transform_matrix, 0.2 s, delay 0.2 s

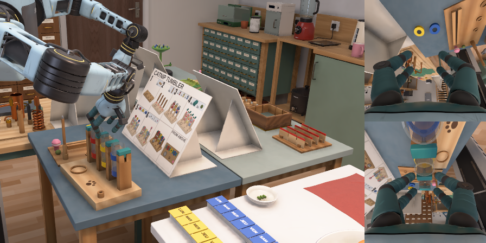R 321 -65 185, -23 44 -87, -89 -46 0, 36, tips 18 -26 131, 19 26 131, -19 26 131, -19 -25 131. L 332 336 221, -50 3 -87, -5 -100 0, 50, tips 18 33 131, 19 -33 131, -19 -33 131, -19 33 131. Base. Camera 361 -1252 661, 16 92 -36, 99 -16 4
right matrix: 0.396 -0.890 -0.227 0.321 -0.772 -0.457 0.441 -0.065 -0.496 0.000 -0.868 0.185; gripper: 0.036; thumb: 0.018 -0.026 0.131; index: 0.019 0.026 0.131; middle: -0.019 0.026 0.131; ring: -0.019 -0.025 0.131
left matrix: 0.864 -0.054 -0.501 0.332 -0.048 -0.999 0.026 0.336 -0.502 0.001 -0.865 0.221; gripper: 0.050; thumb: 0.018 0.033 0.131; index: 0.019 -0.033 0.131; middle: -0.019 -0.033 0.131; ring: -0.019 0.033 0.131
base: 0.000 0.000 0.000

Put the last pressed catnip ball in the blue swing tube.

right matrix: 0.382 -0.897 -0.220 0.321 -0.782 -0.441 0.439 -0.073 -0.492 0.005 -0.871 0.201; thumb: 0.018 -0.027 0.131
left matrix: 0.882 0.042 -0.470 0.320 0.036 -0.999 -0.020 0.317 -0.470 0.001 -0.882 0.211; gripper: 0.042; thumb: 0.018 0.029 0.131; index: 0.019 -0.026 0.131; middle: -0.019 -0.027 0.131; ring: -0.019 0.029 0.131
